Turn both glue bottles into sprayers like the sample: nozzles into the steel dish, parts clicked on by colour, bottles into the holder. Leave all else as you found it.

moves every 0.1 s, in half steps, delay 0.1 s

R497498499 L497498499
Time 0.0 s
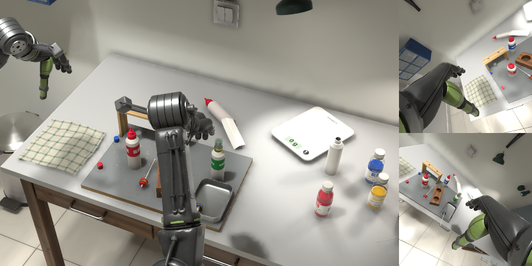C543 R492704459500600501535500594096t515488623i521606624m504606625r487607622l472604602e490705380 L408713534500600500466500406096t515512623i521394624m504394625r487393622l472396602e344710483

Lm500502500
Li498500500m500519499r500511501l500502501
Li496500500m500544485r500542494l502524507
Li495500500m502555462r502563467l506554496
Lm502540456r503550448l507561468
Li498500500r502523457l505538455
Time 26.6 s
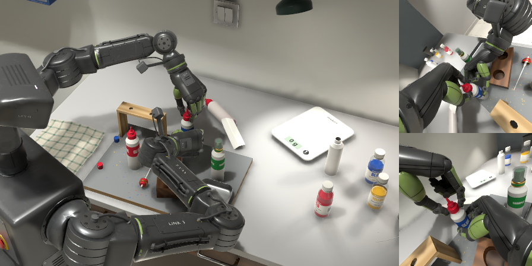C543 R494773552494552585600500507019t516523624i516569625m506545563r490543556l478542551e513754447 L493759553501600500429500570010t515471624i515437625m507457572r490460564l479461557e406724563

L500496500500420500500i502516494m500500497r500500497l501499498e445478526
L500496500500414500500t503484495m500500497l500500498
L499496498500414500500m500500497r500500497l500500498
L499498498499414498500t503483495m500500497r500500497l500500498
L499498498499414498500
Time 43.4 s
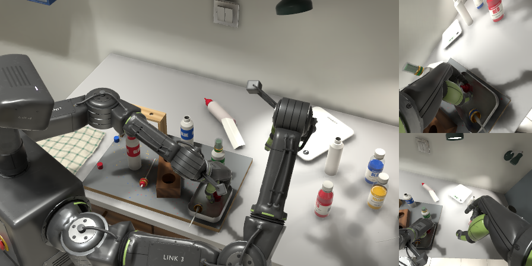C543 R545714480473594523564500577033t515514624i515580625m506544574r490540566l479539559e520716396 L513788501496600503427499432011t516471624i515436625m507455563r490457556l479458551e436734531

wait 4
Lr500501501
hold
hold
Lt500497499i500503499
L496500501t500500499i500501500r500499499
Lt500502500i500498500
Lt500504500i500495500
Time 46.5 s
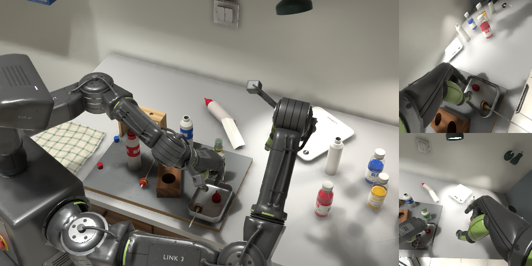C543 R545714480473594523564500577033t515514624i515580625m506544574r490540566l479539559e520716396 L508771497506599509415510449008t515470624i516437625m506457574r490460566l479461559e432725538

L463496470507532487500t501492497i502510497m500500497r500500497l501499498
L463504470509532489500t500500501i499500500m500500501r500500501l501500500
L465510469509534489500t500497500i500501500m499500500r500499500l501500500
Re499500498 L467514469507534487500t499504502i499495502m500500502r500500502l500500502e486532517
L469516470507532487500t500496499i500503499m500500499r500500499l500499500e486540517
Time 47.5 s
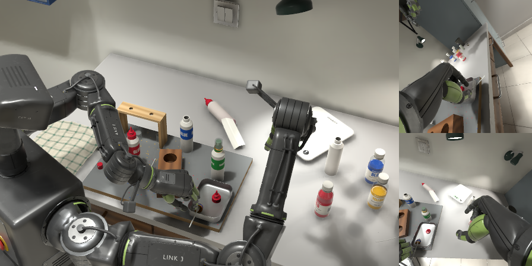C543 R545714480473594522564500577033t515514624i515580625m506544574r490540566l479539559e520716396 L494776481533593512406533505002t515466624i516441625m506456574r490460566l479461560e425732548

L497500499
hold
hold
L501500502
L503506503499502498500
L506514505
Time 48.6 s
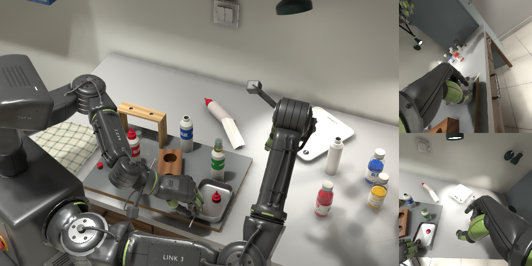C543 R545714480473594522564500577033t515514624i515580625m506544574r490540566l479539559e520716396 L497782482535593512406534508003t515466625i516441625m506456574r490460566l479461560e424736547

hold
hold
Lt500494500i501504500
L498498501
Lt500494500i501505500
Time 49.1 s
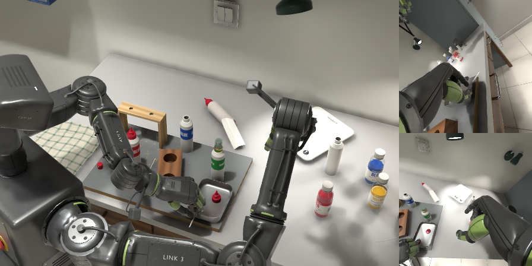C543 R545714480473594522564500577033t515514624i515580625m506544574r490540566l479539559e520716396 L498783482535593512406534508000t515464625i516443625m506456574r490460566l479461560e424736547

Lt500495500i500505500
Lt500496500
Lt500496498i500503498
Lt501492497i502507497m500500498r500500498l500500498
Lt501488495i502511495m500500497r500500497
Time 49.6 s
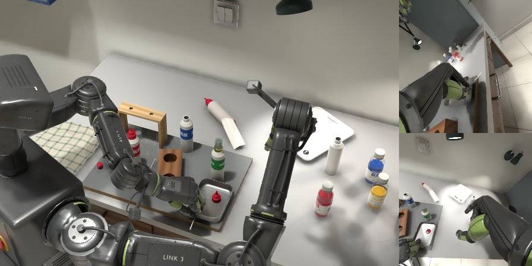C543 R545714480473594522564500577033t515514624i515580625m506544574r490540566l479539559e520716396 L498783482535593512406534508000t515460625i516446626m506456574r490460566l479461560e424736547

Lm500500497l501500497
Lm500500497r500500497
L500496500m500500497r500500497l501499497
L504494499t502491497m500500497r500500497
L509494495504496499500m500500497r500500497l500500498
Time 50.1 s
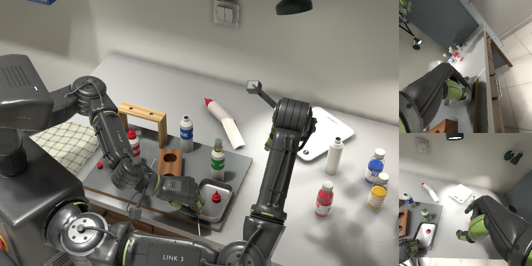C543 R545714480473594522564500577033t515514624i515580625m506544574r490540566l479539559e520716396 L498783482535593512406534508000t514457624i517448625m506456569r490460561l479460555e424736547

L513494494506490498500m500500497r500500497l500500498e519508475
L513498494508488498500m500500497l500500498e517518476
L511504496506490498500t502493498i501505498m500500497r500499497l500499498e515522474
L508504498504494499500t501498499i500501500m500499498r499499499e507526483
L504502499m500499500r499498500l500499500e503524489
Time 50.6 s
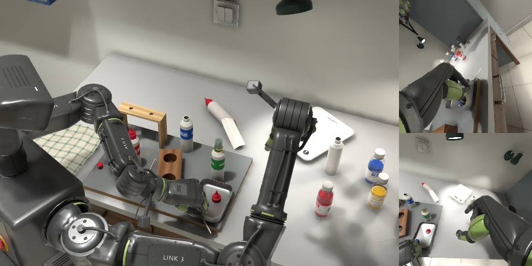C543 R545714480473594523564500577033t515514624i515580625m506544574r490540566l479539559e520716396 L502783481534592520406534502000t514458624i517447625m506456565r490459557l479460552e428739542

Lt502494498i501506498m500500502r500499501l500500501
Lt502497499i501503499r500499501
Lr500500501
Lt501496499i500503499l500500501
Lr500500501
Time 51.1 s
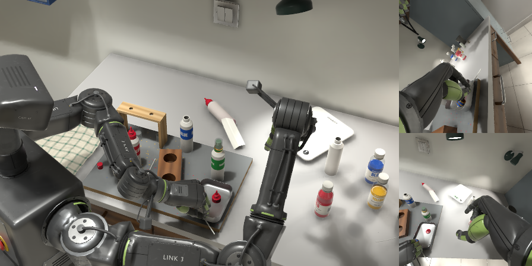C543 R545714480473594522564500577033t515514624i515580625m506544574r490540566l479539559e520716396 L503783481534592520406535502000t515458624i517447625m506456566r490458559l478459553e429742541

L498496501t501498499i500502499m500500502r500500502l501500502e501508496
L498492501500498500500t501502500i500499500m500502504l501502503e499516496
L497490499499494503500t501504500i500498500m500500503r500503504l500501502e501518491
L499488496495492506500t501508501i499493501m500500502r500502504l500500502e506514486
L503488495491486511500t500508500i499493500m500500502l500500502
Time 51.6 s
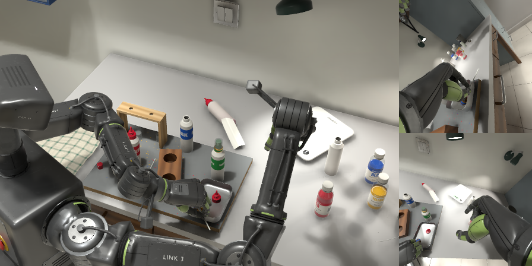C543 R545714480473594522564500577033t515514624i515580625m506544574r490540566l479539559e520716396 L502782481532592520406533499000t515461624i516445625m506457570r490460562l478461556e428745540

L505488496488480514500t500506500m500500502r500500502
L507490496486478515500t500503500m500500502l500500502
L506492494485478517500m500500502r500499501
L506492494485476517500m500500502r500499501e519486473
L506492494485476517500l501500501e521470474
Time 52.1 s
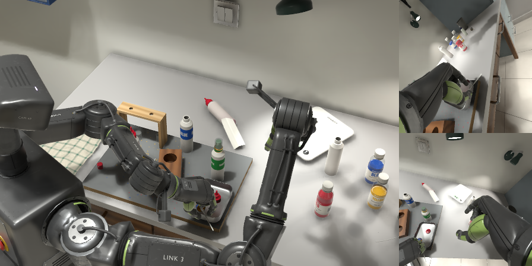C543 R545714480473594522564500577033t515514624i515580625m506544574r490540566l479539559e520716396 L504780479515598512404518477006t515468624i516439625m506456573r490460565l478460559e432746534

L505492494486478517500m500500501e519464479
L503492497488480514500e515466483
L502492499491484511500e512470486
L501494497494490506500e507484489
L499498498497496503500
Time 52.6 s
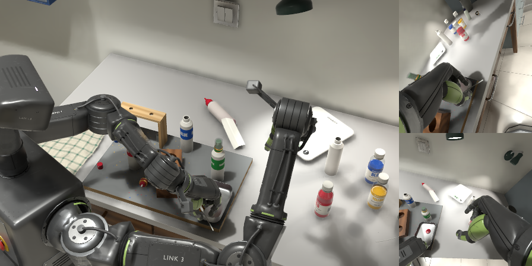C543 R545714480473594522564500577033t515514624i515580625m506544574r490540566l479539559e520716396 L505779478501600503409502460006t515468624i516439625m506456574r490460566l479460559e437738529

L498498501
hold
hold
L498492501e502488499
L497486503e503476501
L492478513499498498500e499466511
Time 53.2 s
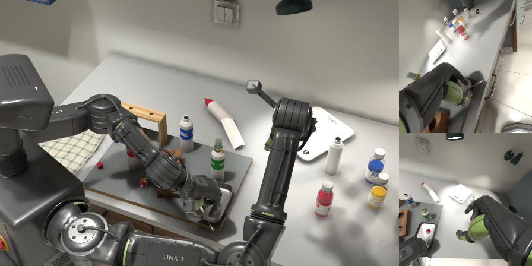C543 R545714480473594522564500577033t515514624i515580625m506544574r490540566l479539559e520716396 L505778478500600501409500458006t515468624i516439625m506456574r490460566l479460559e437736529

L485472526497498499500i500499500e488466529
L474468550495496497500e475460552
R494498502497500499500t500506500i500494500 L465464570492494494500e459468570
R484506503495502497500t500502500i500498500 L459466582490492495500e447484578
R469512508492502496500t500507500i501493500m500500498r500500499l500501499 L456466587490492495500e440492576
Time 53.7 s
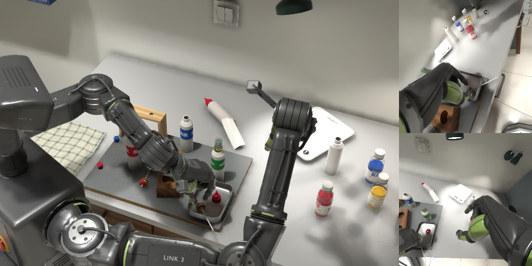C543 R545714480473594522564500577032t515514624i515579625m506544574r490540566l479539559e520716396 L501772486502600499410501456006t515468624i516438625m506456574r490460566l479460559e431727540

R450524514485504492500t500504500i500496500m501500500r500500501l500501500 L455470590490492495500e430498577
R433532521475508489500i500496500m500500501l500500501 L455472590490492495500
R424538526469508487500t500503500i500496500m500500501r500500501 L454474592491492497500
R423542529466508486500t500501500i500499500 L454476592492492496500
R427548529466510486500t501506499i501494499m500500499r500500498l500500499 L456476592492492494500
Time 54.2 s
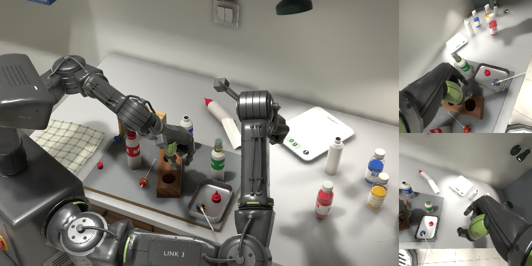C543 R533720483481598509568506573022t515521624i515572625m507543574r490540567l479539560e521715399 L489764509508599489414502449006t515468624i516438625m506456574r490460566l479460559e410727560

R434552529466510486500t500502500i500498500m499500500r500500499l501500500 L456476592490492495500
R438558528465510484500t500504500i500496500l500500499e502472573 L456478592490492495500e405500538
R441564527465510484500t499498501i499503501m500500501r500500501l501500500e493454571 L456478592492492494500
R447570525465510484500t500505499i500496499m500500499r500501500l500500499e488448573 L454476592492490494500
R453574523466510486500t500499500i500501500m500501500l500500501e482448581 L455476590490492495500
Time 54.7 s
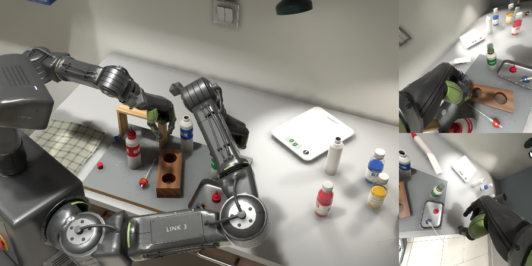C543 R514738490498597475577518561016t515525624i515569625m506543574r490540566l479539559e521707417 L476757537515597481419502441006t515468624i516438625m506456574r490460566l479460559e384728571

R459578522466510486500e474450590 L458478587490492495500
R464580518466510486500m500500501r500500501e466456597 L462478579492492496500
R469584516468508485500e457466604 L470484558495494497500
R475586512470508486500e457488604 L482488535497496497500
R478588509477508488500e471520589 L492492515
